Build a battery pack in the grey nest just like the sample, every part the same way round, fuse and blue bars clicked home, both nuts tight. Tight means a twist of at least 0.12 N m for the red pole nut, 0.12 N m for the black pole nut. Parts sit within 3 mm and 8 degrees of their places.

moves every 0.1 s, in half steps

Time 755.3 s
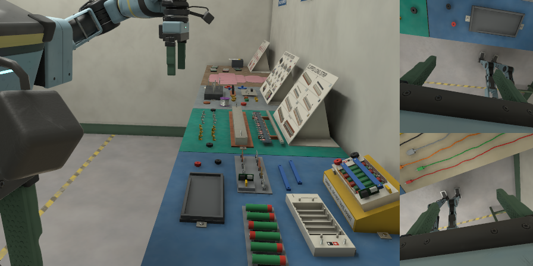C519 R464547286500600500483500402110e393477257 L484537484501600500484500401110e422502525

hold
R500508500 L500508500
R500526500499500502500e506524495 L502524501499500502500e499510498
R500544500e508546494 L502542501e499524496
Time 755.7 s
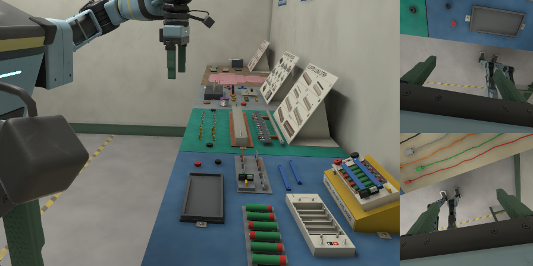C519 R464551286499600500483500402110e394479257 L484541484500600500484500401110e422503525

R500550500e505558491 L500550500e499540498
R500544500e500552492 L498544499e498544499
R500538500e497546495 L498538499e498540499
R500524500501500498500e495542496 L500526500501500498500e497532497
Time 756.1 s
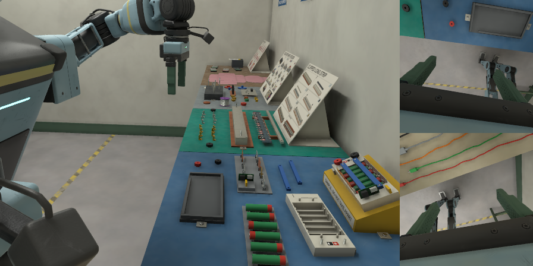C519 R464561286500600500482500402110e395490255 L484551483500600500483500401110e421512525

Le494512498
L498498499
hold
hold
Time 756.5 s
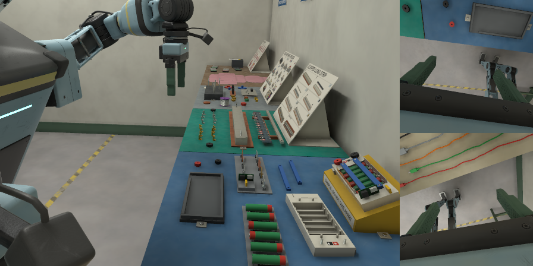C519 R464561286500600500483500402110e394493255 L484551483501600500483500401110e421513525

R500502500
hold
B500501500
B501503501
B501506502
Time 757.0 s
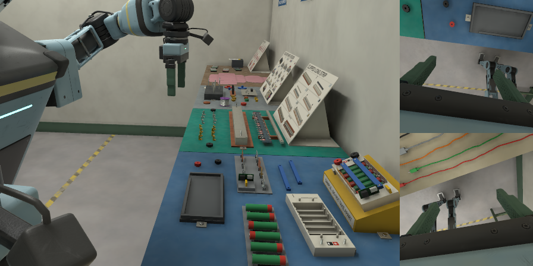C519 R464561286500600500483500402110e394493255 L484551484501600500483500401110e421513525

L501502502 B501509503
B502512504
B502514505
B503516506
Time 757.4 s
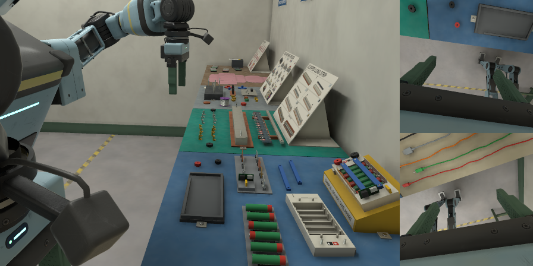C519 R467561292500600500484500401110e397493260 L484551490501600500485500401110e421513530

B503519506
B503521507
B504523508
B504525509
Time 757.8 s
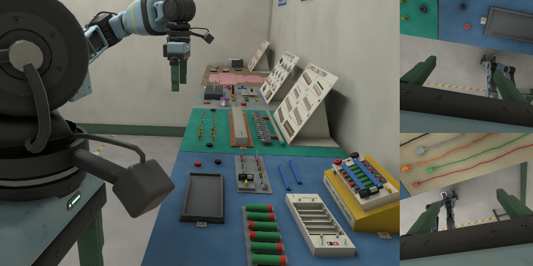C519 R472561302500600500486500401110e403493269 L485551501501600500487500401110e421513540

B504527509
B505529509
B505531510
B505532511
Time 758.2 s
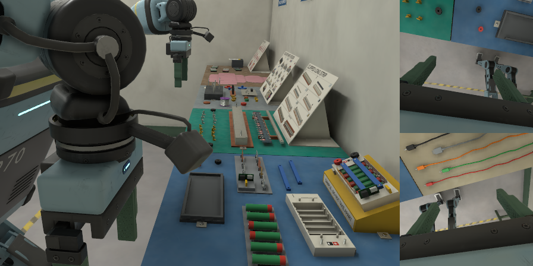C519 R478561317500600500489500401110e410493282 L486551516500600500489500401110e420513553

B505534512
B506535512
B506537512
B506538512
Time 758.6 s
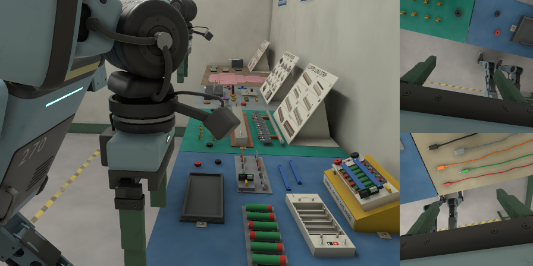C519 R485561335500600500492500400110e419493298 L486551534500600500493500400110e419513569

B506539513
B506539514
B506539514
B506540513
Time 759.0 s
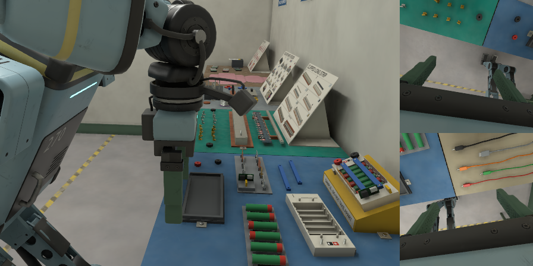C519 R493561356500600500496500400110e428493316 L485551555500600500497500400110e417513587

B506541513
B506541514
B506541514
B507540514
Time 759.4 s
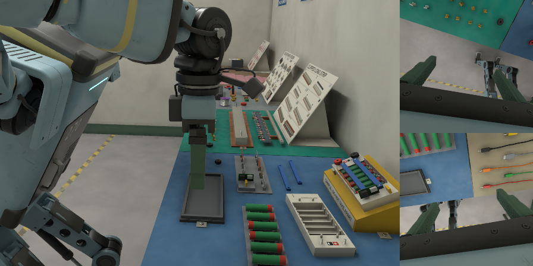C519 R499561378500600500500500400110e436493335 L484551576500600500501500400110e414513605

B507540513
B506539513
B506539513
B506538513
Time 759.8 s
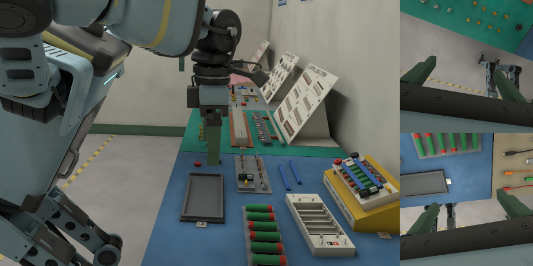C519 R505561399500600500504500400110e444493354 L482551597500600500505500400110e411513623

B506537513
B505536512
B505534511
B505533511
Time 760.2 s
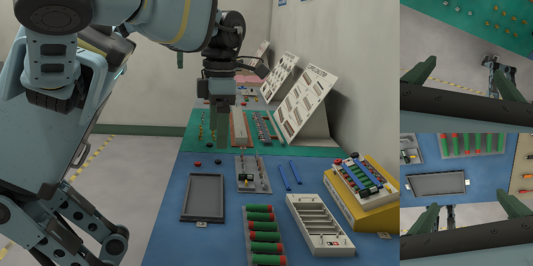C519 R509561419500600500508500400110e450493371 L479551615500600500509500400110e407513639

B505531511
B505529510
B505528509
B504526509
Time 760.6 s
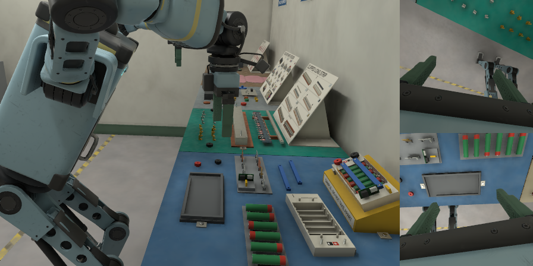C519 R513561436500600500511500401110e454493386 L476551631500600500512500401110e404513653

B503524508
B503521507
B503519506
B503517506
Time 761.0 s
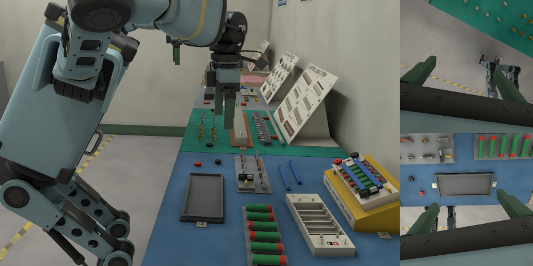C519 R514561448500600500513500401110e457493397 L473551642500600500514500401110e401513662

B503515505
B502512504
B501509503
B501507503
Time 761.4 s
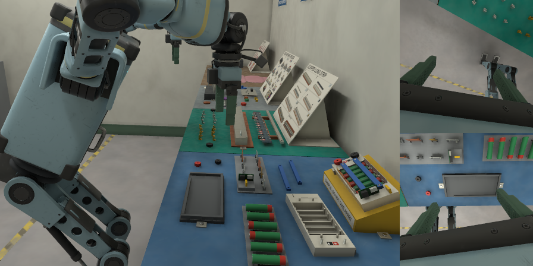C519 R515561455500600500514500401110e459493403 L472551649500600500515500401110e399513668

B501505502
hold
hold
hold
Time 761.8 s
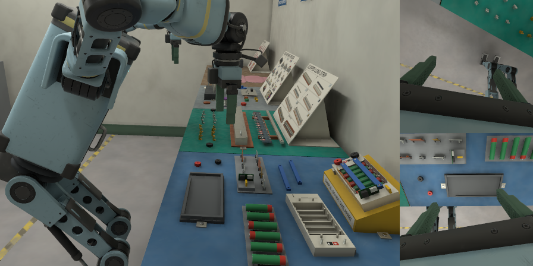C519 R516561456500600500515500401110e459493405 L472551650500600500516500401110e399513669

hold
hold
hold
hold
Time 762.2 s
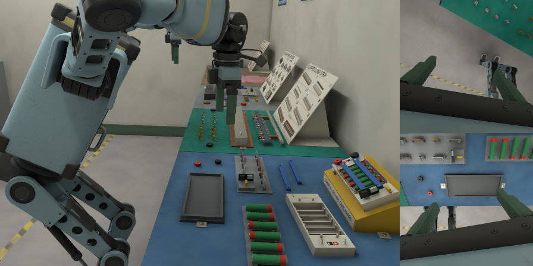C519 R516561456500600500515500401110e459493405 L472551650500600500516500401110e399513669

R501500496
R502498492501502498500
R503494489501504498500
R505492483502506499500
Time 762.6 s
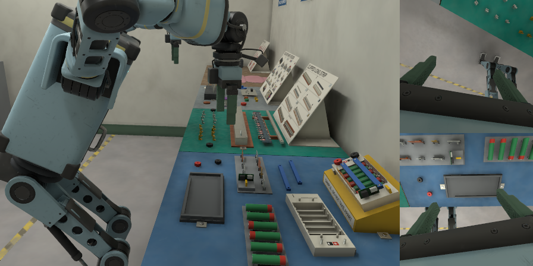C519 R516560455501600500513500401110e458494404 L472551650500600500516500401110e399513669

R507492477503508497500e484504489
R506490473503508497500e479504485
R505490468503510497500e478508483
R507490464504512495500e477514480
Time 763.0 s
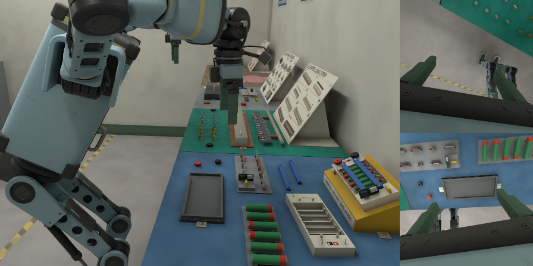C519 R517558449503600503507503400110e455495401 L471551650500600500516500401110e399513669

R508490459506512495500e473518477
R507488454506512495500e471520477
R506490454507514496500e471522477
R506494454508514494500e472528475
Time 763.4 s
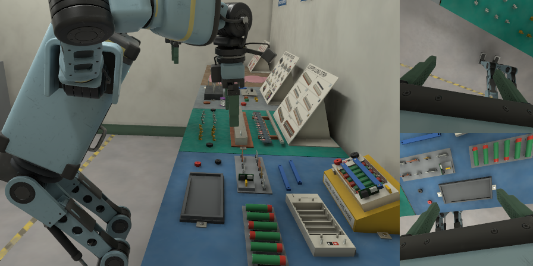C519 R519556440507599507498508400110e449500396 L472551650500600500516500401110e399513669

R504496451510514495500e472532475
R504498451509514497500e474536475
R504502451511514497500e476540476
R504506453511514497500e478544477
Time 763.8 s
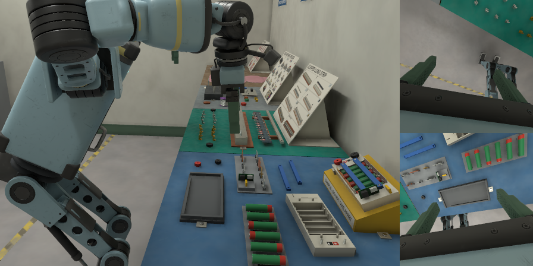C519 R519555429512598514487516402110e443508390 L471551650500600500516500401110e399514669

R504512457513512498500e482548478
R505516464513510498500e487552480
R507520469515510498500e493554483
R507524475515508500500e496554486
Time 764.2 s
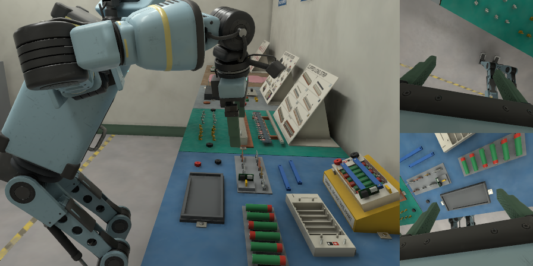C519 R520558421515596524480526406110e439519386 L472551650500600500516500401110e399513669

R511526483515504500500e505558489
R516526490515502500500e515562492
R517530499514500502500e520560496
R522530509514498502500e527554500
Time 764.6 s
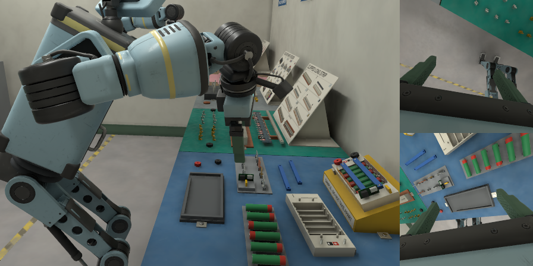C519 R523564418515593534478537410110e442532384 L472551650500600500516500401110e399513669

R526528516512496502500e534550506
R529524523510494501500e539548508
R530520532510492503500e547542512
R534516539508490502500e551534517
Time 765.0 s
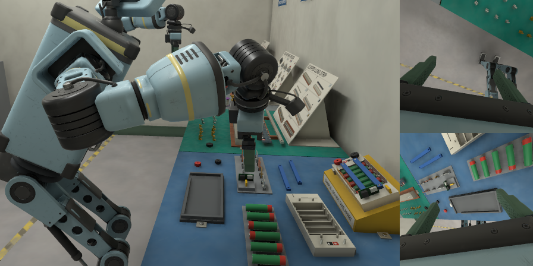C519 R529570423512590543481544412110e450542386 L472551650500600500516500401110e399513669

R537510544506488502500e554522520
R534508546503488503500e556514523
R530502545499488504500e553506524
R529498544496490505500e551498526
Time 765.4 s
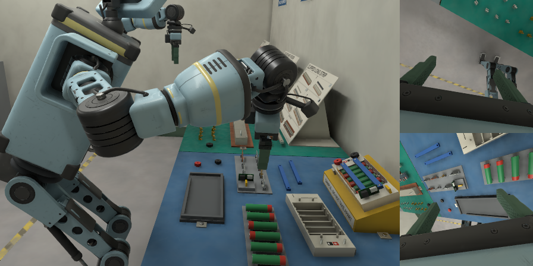C519 R537572432505589546488546412110e462546390 L472551650500600500516500401110e399514669

R527494542496490505500e550492528
R523492540494490505500e550490529
R524486538493492504500e546480528
R521484534490494505500e542472527
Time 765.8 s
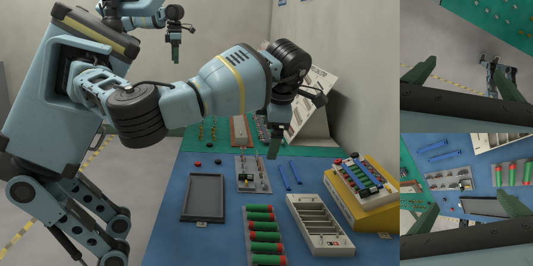C519 R542570441499591542492542410110e472543396 L472551650500600501516500401110e399513669

R521478529489494503500e541470529
R519474527487494502500e537466530
R518472522485494502500e531462528
R518470518485496500500e526456525
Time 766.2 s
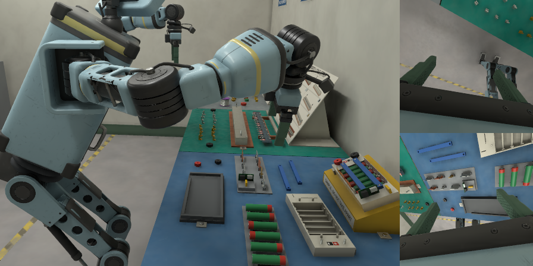C519 R547565447495594533495533406110e480535403 L472551650500600501516500401110e399513669

R515466513484496499500e524458524
R514464508484498499500e520456525 Le500500500
R513466506484500497500e516456524
R510466503484500497500e509460519
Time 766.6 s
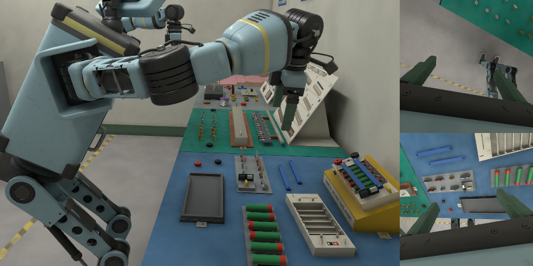C519 R550558449495597522497522402110e485526408 L472551650500600500516500401110e399514669

R508462500484500497500e510458522
R509464498486502498500e506458521
R507466498488502498500e503466518
R506468495489504497500e502466515
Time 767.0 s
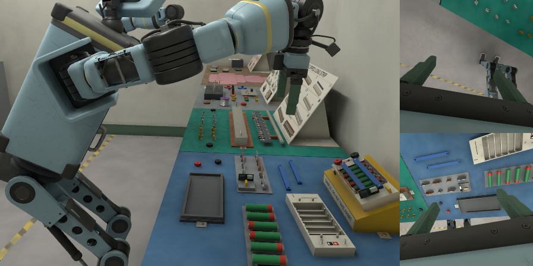C519 R551550449497599512497512401110e486518412 L472551650500600500516500401110e399513669

R504470495489504497500e500472513
R504472495490502497500e500474513
R504478495490502497500e499478510
R502480494492502498500e498482508
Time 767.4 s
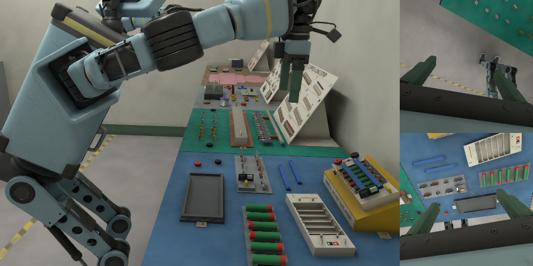C519 R552544447499600504494504400110e486512415 L471551650500600500516500401110e399513669

R501484496494502498500e498488506
R501488498e500488506
R501494498498500499500
hold
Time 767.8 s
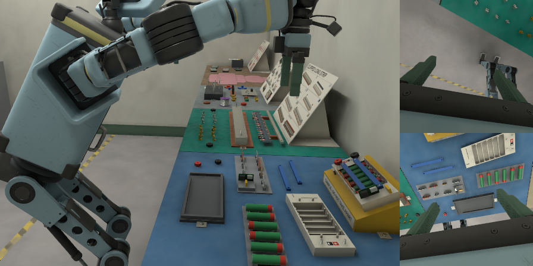C519 R552541447500600501494501400110e486510416 L472551650500600500516500401110e399514669

hold
R514500475500538500492
R528500450500576500500
R533500439500590500500
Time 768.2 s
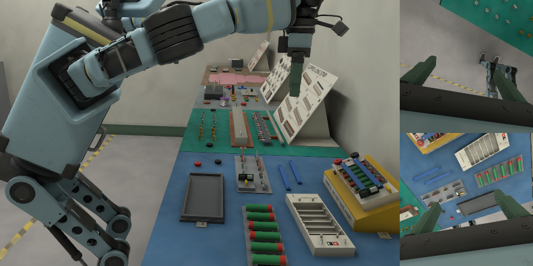C519 R555541442500600501467501406102e486510416 L471551650500600500516500401110e399514669

R532504441498590499500e509496513
R531522445498584499500e509502511
R528546450500574500500e508514502
R520578462500556500500
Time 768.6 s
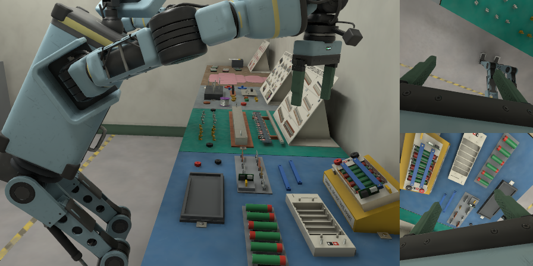C519 R561546430499600501418500442102e488511418 L471551650500600500516500401110e399514669

R514598475501538498500
R510610480500530500500
R510608482500528500500
R511608483500528500500
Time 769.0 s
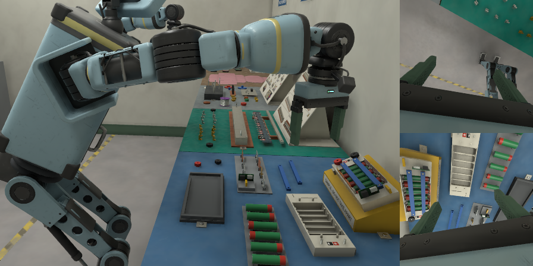C519 R564568425499600501406499466102e489521414 L471551650500600500516500401110e399514669

R510608480501528498500e505540491
R510608480501528498500e506540495
R510606482500528500500e509538505
R510608482500528500500
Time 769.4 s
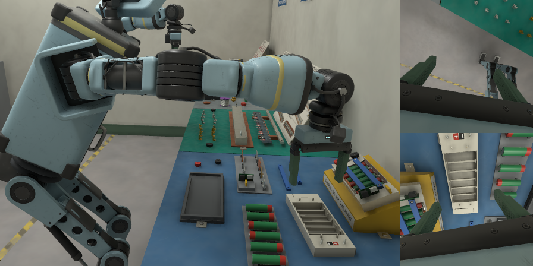C519 R566592420499600501401499487102e490530414 L471551650500600500516500401110e399514669

R511598484501526498500
R505564489500516500500
R504522495500506500500
hold
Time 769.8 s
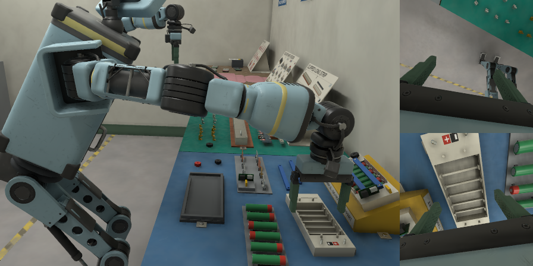C519 R568606418499600502400499500102e492537416 L472551650500600500516500401110e399513669

hold
R500512500
R500526500
R500532500499502498500
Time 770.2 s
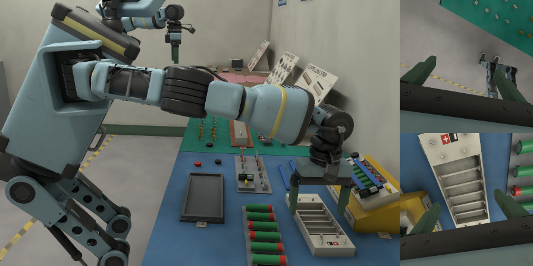C519 R568609418499600501400499500102e493538416 L471551650500600500516500401110e399513669

R502528499
R501518498
hold
hold
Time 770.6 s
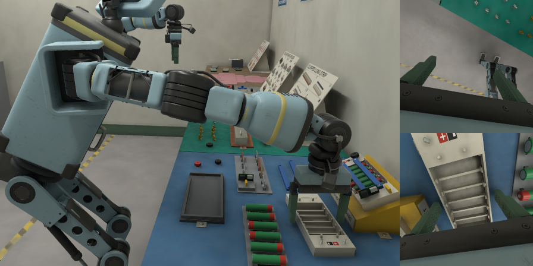C519 R568612418500600501400500501102e493540416 L472551650500600500516500401110e399513669

R500500500500500500477
hold
hold
hold
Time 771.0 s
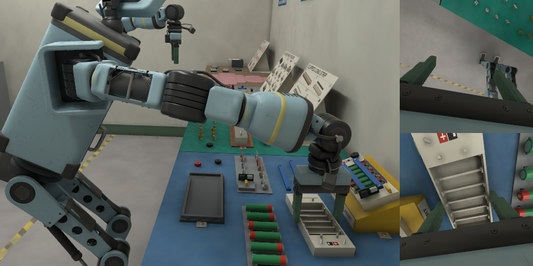C519 R568612418500600501400500501083e493540416 L472551650500600500516500401110e399513669

hold
hold
R500500500500500500496
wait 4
R500492500
R495480503500494500500
R475456513500466500500
R451434523500434500500e459454450
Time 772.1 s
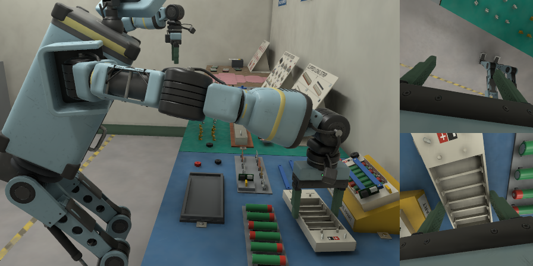C519 R566608419500600501400500490083e490537413 L472551650500600500516500401110e399513669

R437428529500418500500
R432436532502412501500
R432458532502408501500
R432480532501408502500
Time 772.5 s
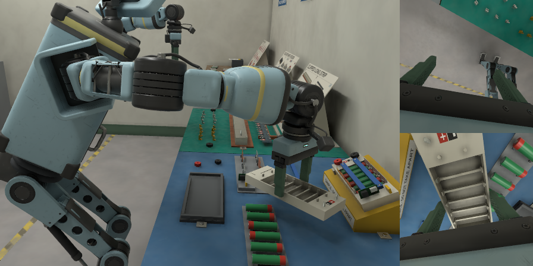C519 R552595426501600501426502432083e479531402 L471551650500600500516500401110e399513669

R431494534501408502500e462500472
R433498534502410501500e461500471
R431500534502410501500e464504475
R432500532501410502500
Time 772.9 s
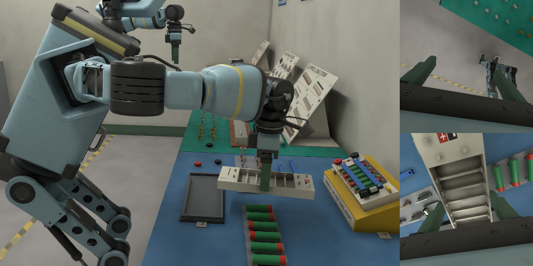C519 R538594433500600502485502401083e470532395 L472551650500600500516500401110e399514669

R432500532501408502500
R432500532502408501500
R432500532502410501500
R434500532501410502500
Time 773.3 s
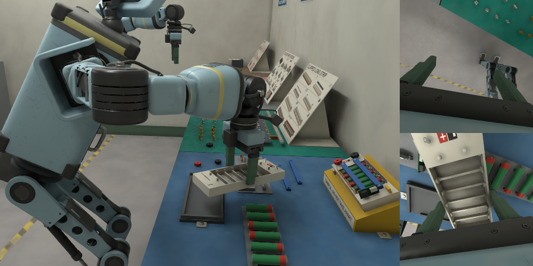C519 R523594440498600502551503414083e464534391 L472551650500600500516500401110e399513669

R431508534501410502500e482504490
R432518532501410502500e484504489
R432542532501410502500e490510493
R434564530501412502500e497514497
